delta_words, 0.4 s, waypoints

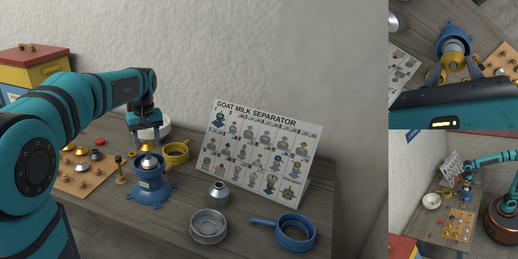R -162 520 800, 0 100 0, -93 0 -36, 57. Camera 724, 0 50 87, 100 0 0

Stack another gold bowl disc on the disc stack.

R right 1 down 46 close 10
